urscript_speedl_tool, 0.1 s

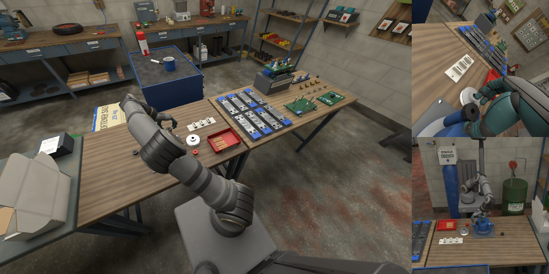R -194 518 482, 0 100 0, 93 -1 36, 40, tips 12 13 104, 20 66 105, 5 66 105. Base. Camera 659, 0 78 63, 100 0 0

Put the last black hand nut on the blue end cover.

speedl(in_tool([0.029, -0.173, -0.019, 0.02, -0.03, -1.33]), a=5)
rq_move(129)
set_thumb([0.000, 0.000, 0.000])
set_index([0.000, 0.000, 0.000])
set_middle([0.000, 0.000, 0.000])
set_base([0.000, 0.000, 0.00])
